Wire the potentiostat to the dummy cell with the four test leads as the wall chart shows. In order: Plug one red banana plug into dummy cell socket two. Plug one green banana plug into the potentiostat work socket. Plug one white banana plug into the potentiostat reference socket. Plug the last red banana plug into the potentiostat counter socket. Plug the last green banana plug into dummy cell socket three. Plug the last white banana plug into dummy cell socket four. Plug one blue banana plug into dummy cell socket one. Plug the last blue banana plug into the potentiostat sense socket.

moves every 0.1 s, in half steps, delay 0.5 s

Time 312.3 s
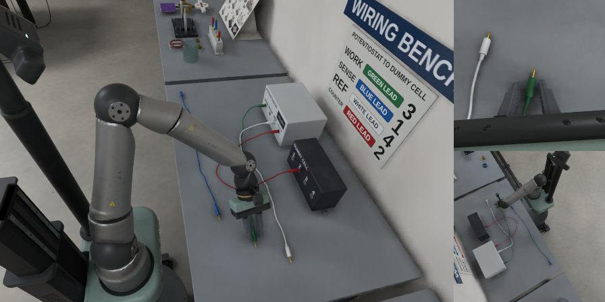C549 R532700339522579443407500463027e444602367

hold
hold
hold
R501486504500498500500
R506470510500492500500
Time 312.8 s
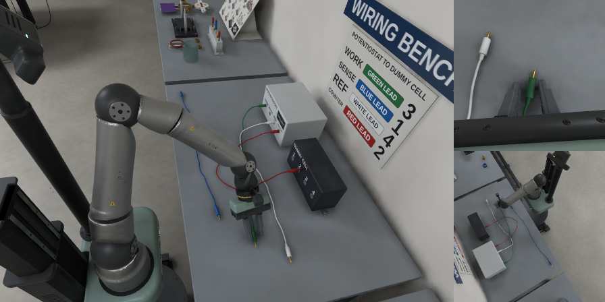C549 R532700338522579444407500463014e445602368

R514456519500480500500
R521450530500466500500
R524454540500456500500
R529460552500450500500
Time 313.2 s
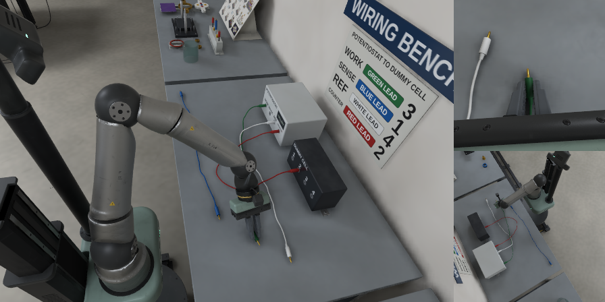C549 R532700338522579443407500463011e445602368

R531470558499448498500
R533480559500446497500
R535488559502446499500
R535494559500446500500
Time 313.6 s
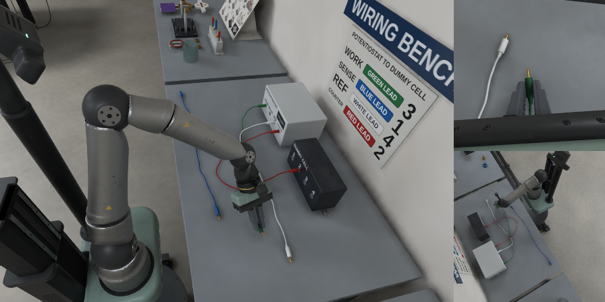C549 R535691343531580448414500449011e441598359

R538500559500446500500
R538504557500448500500
R543510556501448502500
R546514556503446500500
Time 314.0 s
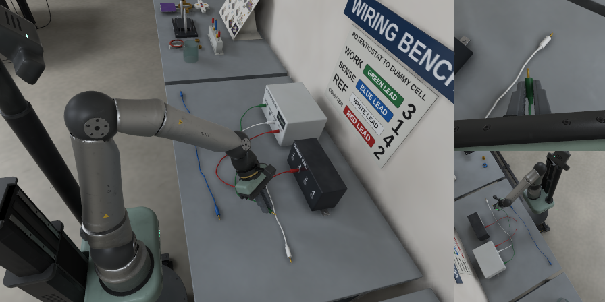C549 R542684355549579464441500419011e439594348

R548516546502452499500
R546516537502460499500
R542516527502472499500
R536514514501484502500
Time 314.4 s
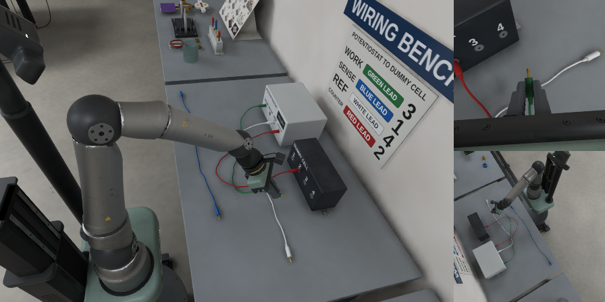C549 R550684368559579486478499402011e442593346

R521510509501494502500
R507504502
hold
R502502499500500500500
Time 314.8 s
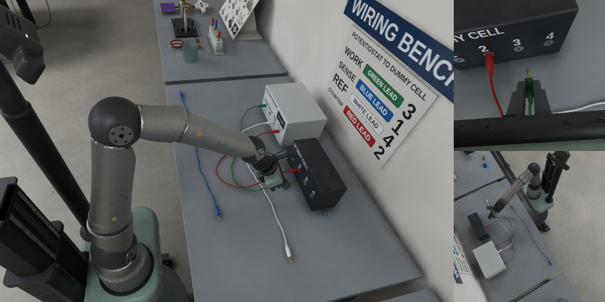C549 R560687379560579509515500401011e452595346

hold
hold
R506498500500500503500
R515498503498500507500
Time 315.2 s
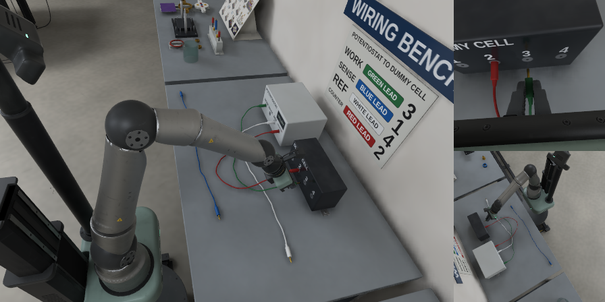C549 R565689381559579514522500402011e457596347

R522500504498500507500
R521502506
R517502504
R517500504
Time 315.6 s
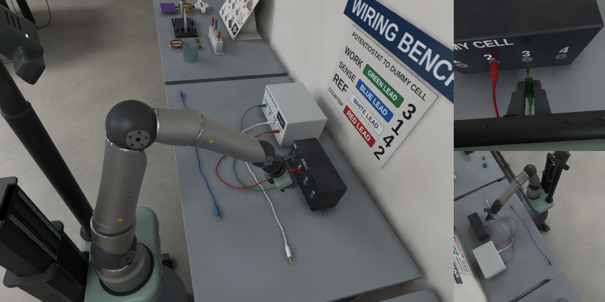C549 R565689381559579514522500402011e458596347

R518500503
R522500504
R522500504
R525500505
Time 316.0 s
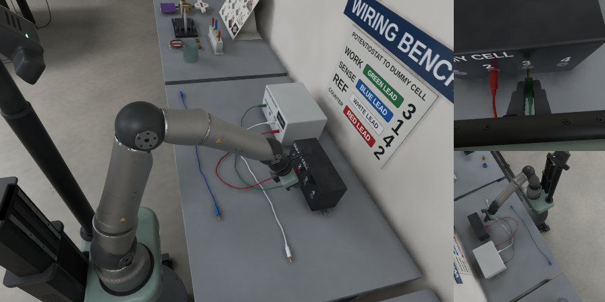C549 R569689382556582513522500402011e462598348

R515500503
R506500500
R503500500
hold
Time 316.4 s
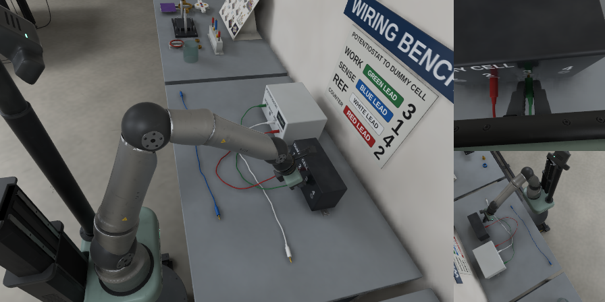C549 R572689383555582513522500402011e464599349

hold
R504500499500502497516
hold
hold
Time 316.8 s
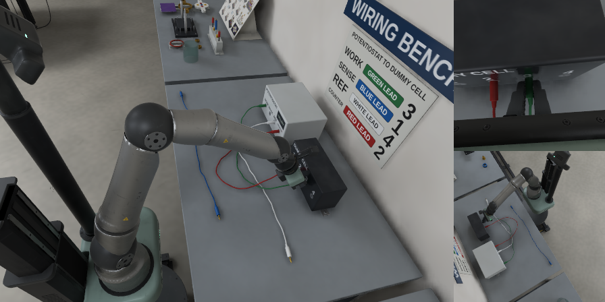C549 R573689383555582513522500402011e465599349

hold
R494494500
R488478495
R478464487500504500500
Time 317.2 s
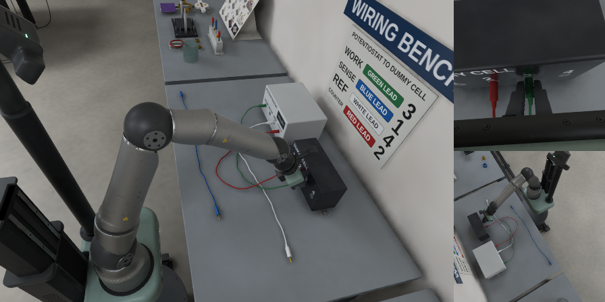C549 R574689383556582512521500402026e465599350

R471458472500518500500
R467460459500534500500
R467468447500544497500
R469478440500550497500
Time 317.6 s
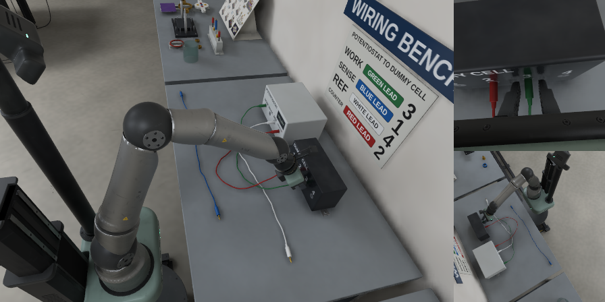C549 R573688383557581512521500402027e464599350

R471486436499554498500
R475496434499554498500
R476504436499554498500
R479508436497552497500
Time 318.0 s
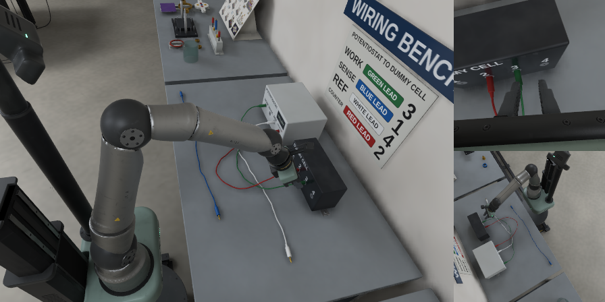C549 R567680376559581502503500400027e456596347

R479512436496552498500
R479516436497554500500e505514546
R482524436499552498500
R485528439499550498500
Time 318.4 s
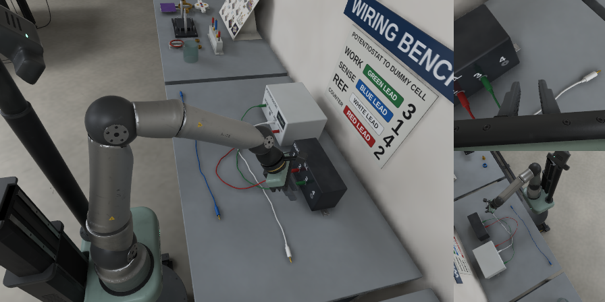C549 R560677361556580479464501407027e449594347

R488530444497544500500
R492530454497536500500
R497526466499526498500
R501520480500518500500
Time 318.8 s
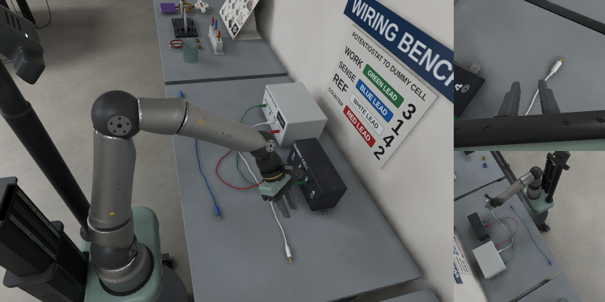C549 R556680347544579457430500429027e449597354

R501510492
hold
R498500501
hold
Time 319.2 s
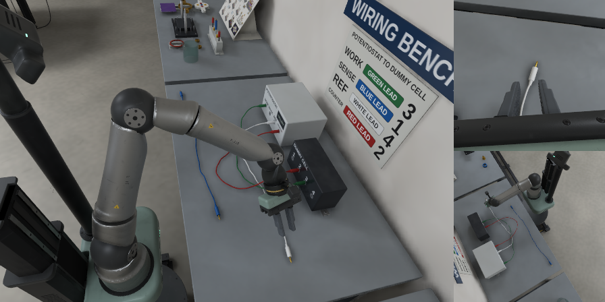C549 R553687335529578444411500454027e454602364

hold
R505514488
R510530478
R513542475
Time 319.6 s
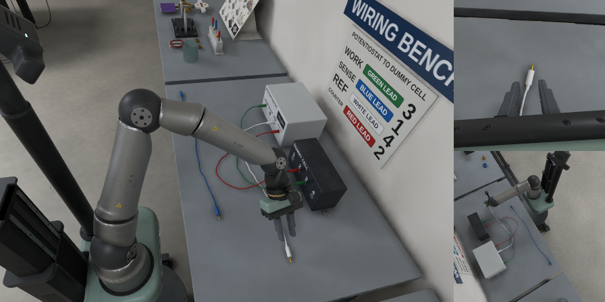C549 R553689334525578443409500459027e457604366

R512542477
R508534482
R504522489
R502512496
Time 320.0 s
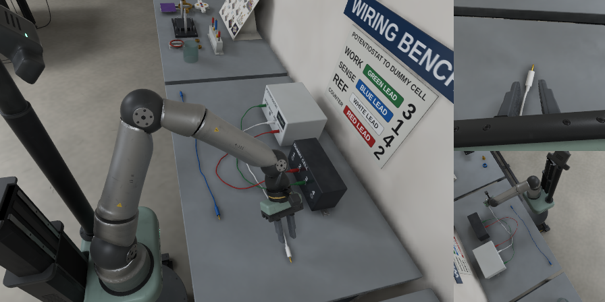C549 R554691332525578443409500459027e458604367

hold
hold
R500500500500500500473
hold
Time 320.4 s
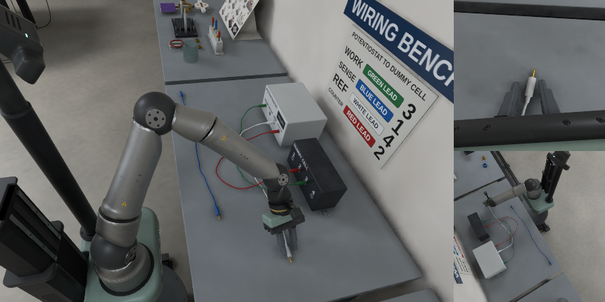C549 R556699328525578443409500459027e464607369

hold
hold
R501498502
R501484504500496500500
R501466510500490500500
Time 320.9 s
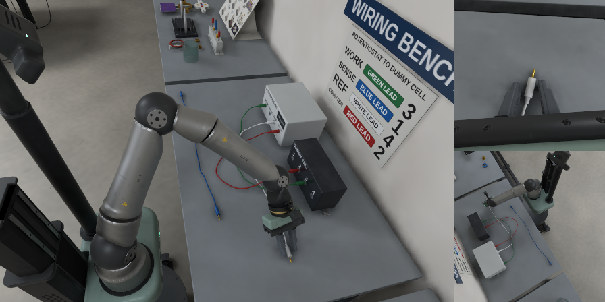C549 R556700327525578443409500459025e464608370

R500456518500478500500
R502456527500466500500
R500458534500456500500
R498462544500450500500
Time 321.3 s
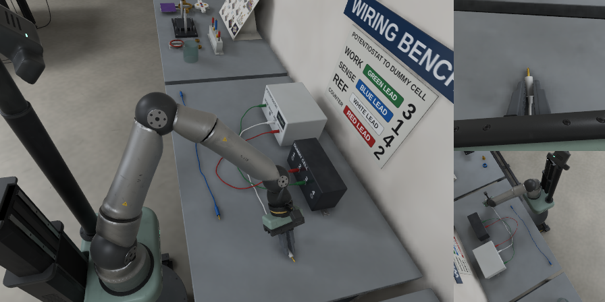C549 R556700327525578443409500459010e464608370

R499470551499448498500
R500478552500448500500
R502486557500448500500
R503492558500450500500
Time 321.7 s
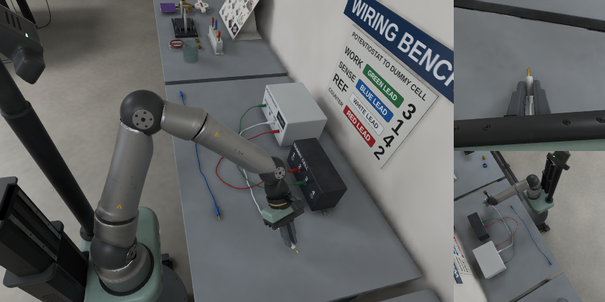C549 R557691331535578448417500445010e457602363

R506500559500450500500
R510504557502448499500
R519510558503448500500
R524516556501450502500
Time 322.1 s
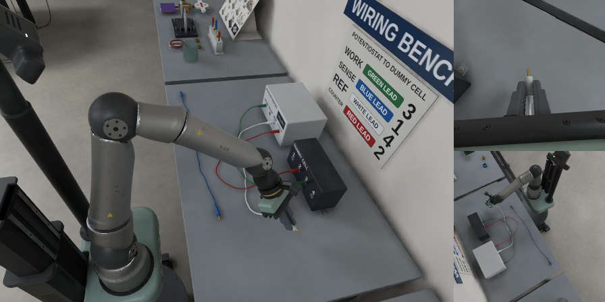C549 R557685342552578465445500417010e448595349

R529518546500454500500
R533518535500462500500
R534516524502476499500
R527512513502488499500
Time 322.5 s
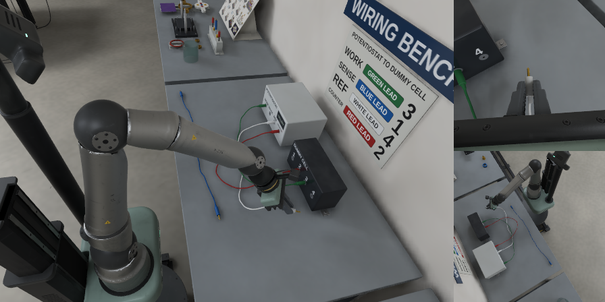C549 R558684355562578488482500402010e447593341

R515506505
hold
R500500500
hold
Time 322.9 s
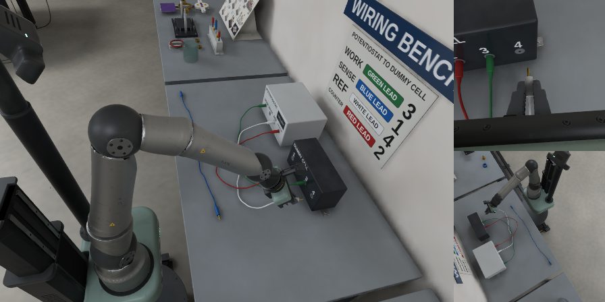C549 R564688366562578510516500401010e454594339

R503500500
R510498502500498500500
R518498506
R519502507e515508511
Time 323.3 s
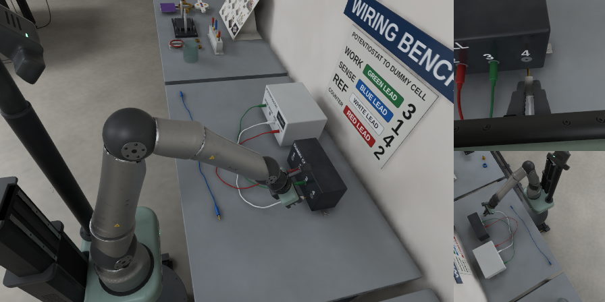C549 R568689368562577514522500402010e459595339

R518506506e516508513
R518502506e515506508
R521498503e515506505
R520500504e515506505
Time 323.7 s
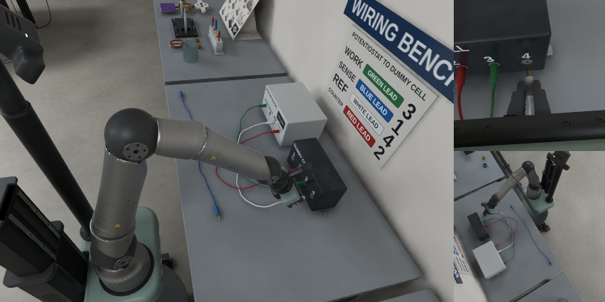C549 R570689368562577514522500403010e460595339

R521500506e515506505
R525500505e517508507
R526500506
R514500504
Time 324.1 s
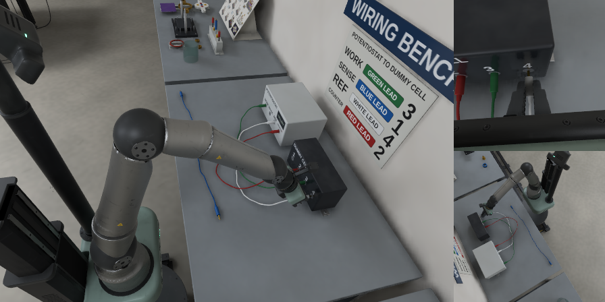C549 R574690369561578514522500403010e463596341

R507500502
hold
R506500500
hold
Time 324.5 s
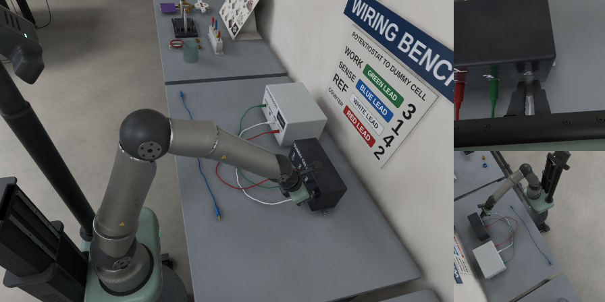C549 R576689370560579514523500403010e465597342

hold
R500500500500500500500
hold
hold
hold
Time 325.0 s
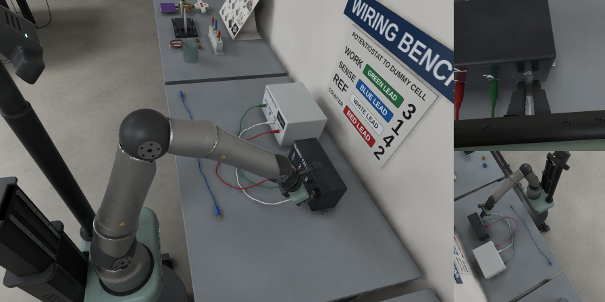C549 R576690370561578514522500403010e465597342

R500500500500500500517
hold
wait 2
R497494500
R489480499500500497500
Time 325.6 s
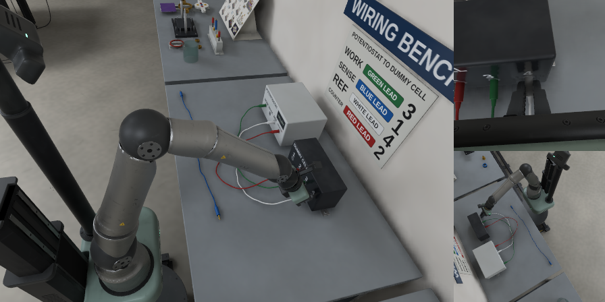C549 R576690370561578514523500403010e465597342

R473468497500504497500
R449460496500516500500e443480486
R431462496500526503500e432480480
R425470496500532503500e435484477
R424480497498536501500
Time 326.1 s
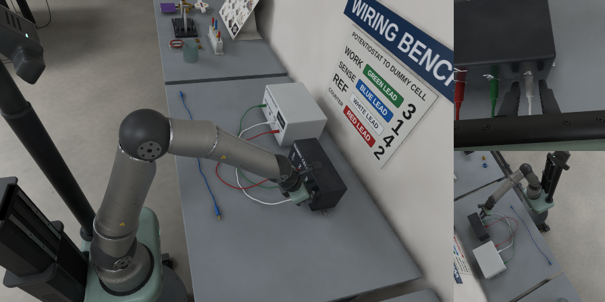C549 R576689370561578514523500403027e465597342

R418486497500542500500
R408490498500548500500
R404494496498550501500
R405500497498552501500
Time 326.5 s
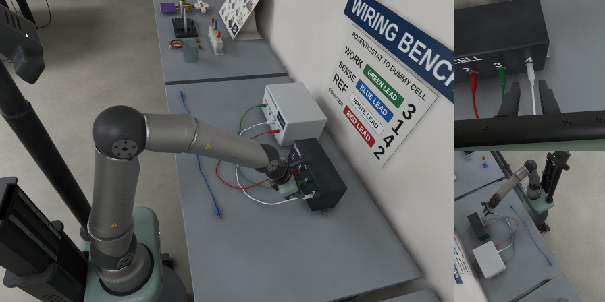C549 R565681369562578508512500401027e453593339

R404506499500552503500
R399510500500550503500
R398516498500550503500
R395522498500552503500
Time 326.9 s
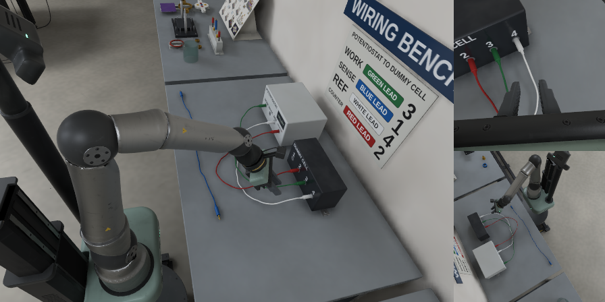C549 R547677368561578489481501402027e443591331

R401528496500548503500
R414534495500540503500
R438536493500530503500
R464532489498520501500
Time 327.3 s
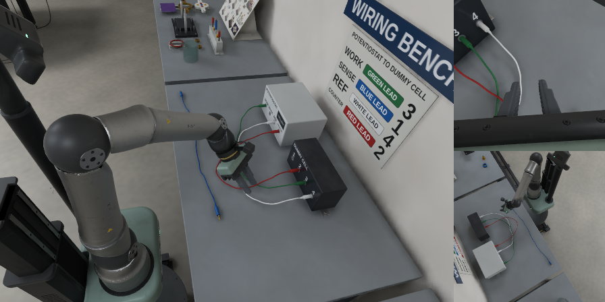C549 R525678368552579467445501416027e440591328

R484522490498512501500
hold
hold
R502502499
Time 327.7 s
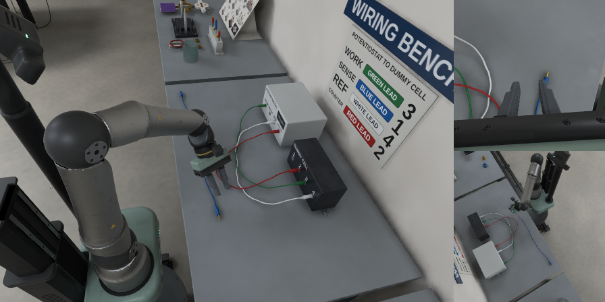C549 R504684367537579452420501440027e439591331

R505516490
R510530481
R513540478
R511544480
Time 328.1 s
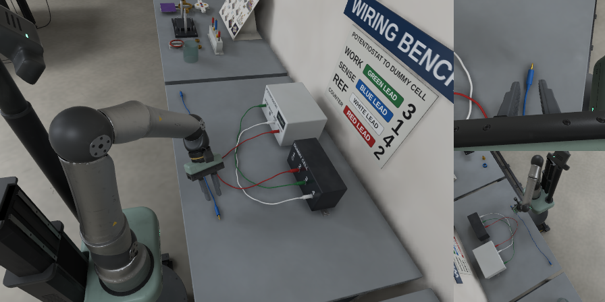C549 R499689365531579447414500449027e440591334

R508534485
R506522492
R503510497
hold
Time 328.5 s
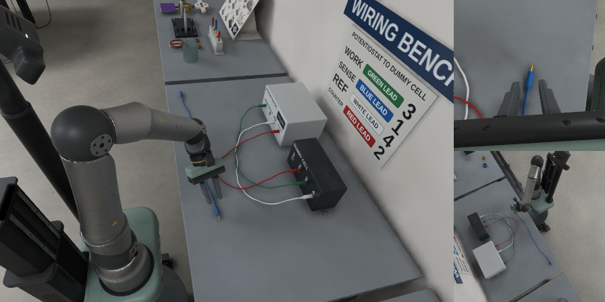C549 R501692363531579447414500449027e440591335

hold
R500500500502500499472
hold
hold
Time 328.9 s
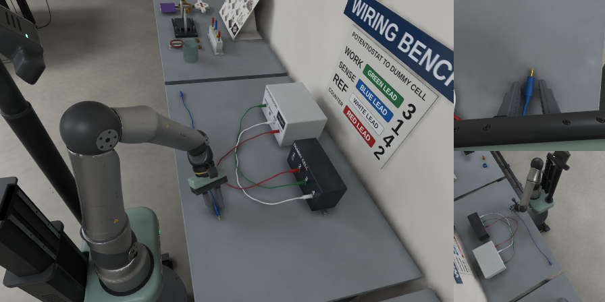C549 R503700360531579447414500449027e442592339

hold
R503490503500498500500
R509474508500496500500
R521460519500488500500
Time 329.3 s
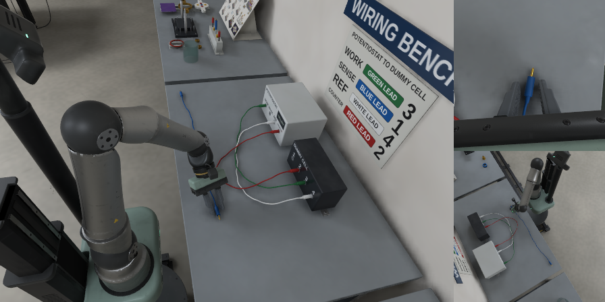C549 R503700360531579448414500449026e442592339

R536450535498474501500
R550450549498464501500
R562458560500456500500
R566468564502452499500
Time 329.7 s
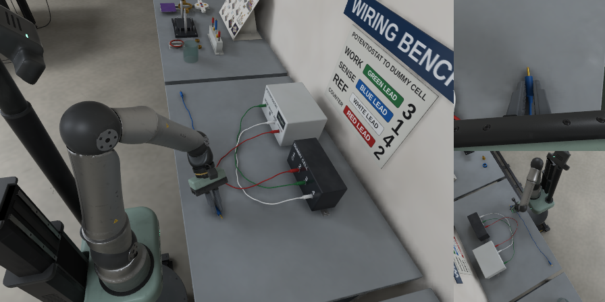C549 R503699360532579448415501448011e442592339

R568478566502452499500
R568486566502452499500
R566494564500450497500
R565498563500450497500e511506531
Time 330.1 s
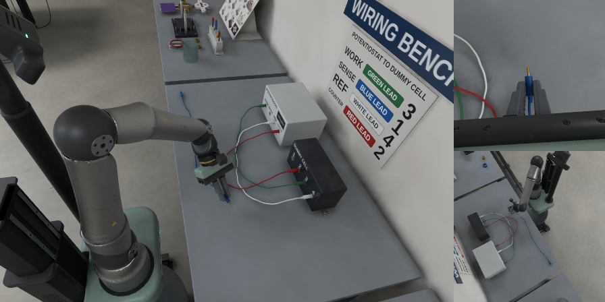C549 R511689367540580454425500434011e441591335

R569504565500450500500
R572508565500450500500
R576512561502452499500
R574516558503454500500
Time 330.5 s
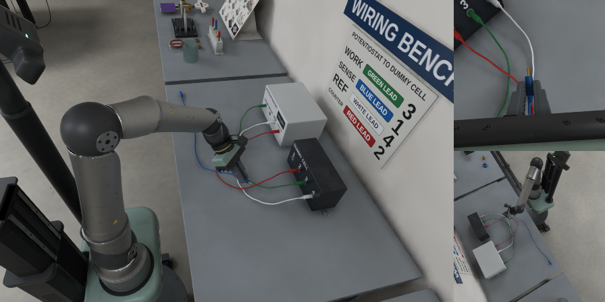C549 R526684382554580472454500411011e443592339

R570520548503460500500
R560520533502472499500
R543516519500486500500
R525510510
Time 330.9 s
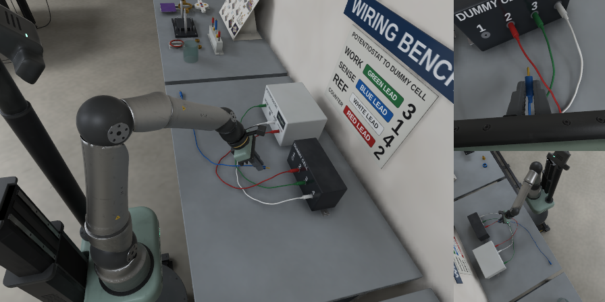C549 R541684396560579494491499400011e447594347

R511504504502498499500
R501502502
hold
hold
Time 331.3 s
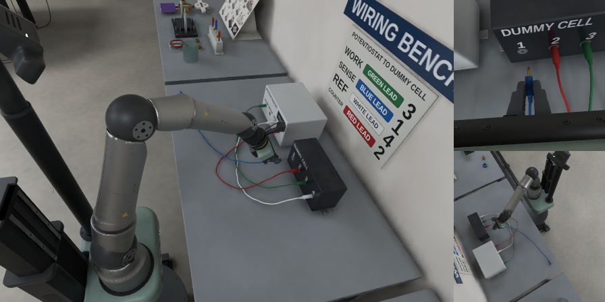C549 R556688407560579512520500402011e457598353

hold
R507500502500500503500
R517500504500500506500
R520502504
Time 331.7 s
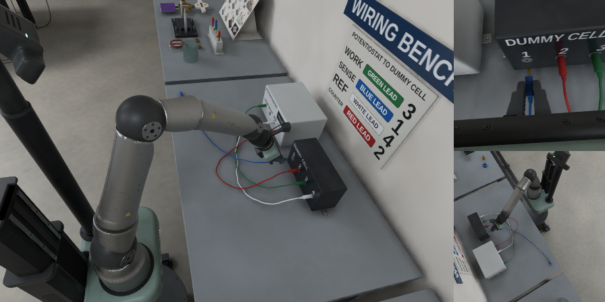C549 R560689408560579514522500403011e460599355

R517504504
R517502504
R518500503
R522500504
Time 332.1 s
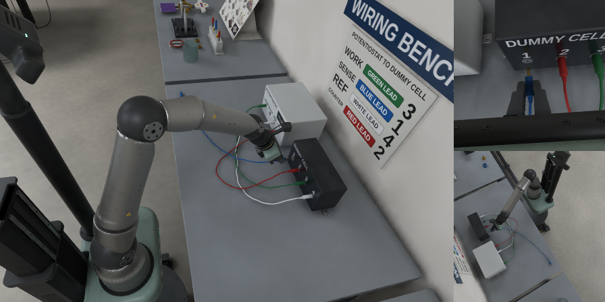C549 R561689408559580514522500402011e460599355

R524500503
R525500505
R528500505
R518500503
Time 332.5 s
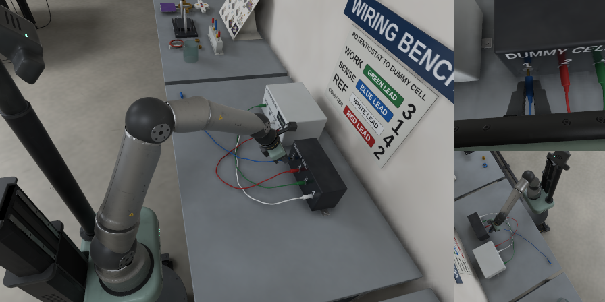C549 R564690409557581514522501403011e464601356

R508500501
R506500500
hold
hold
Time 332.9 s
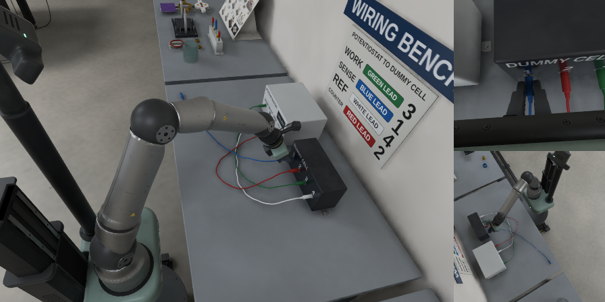C549 R567690410556582513522500402011e466602356

R500500500500500500500
hold
hold
hold
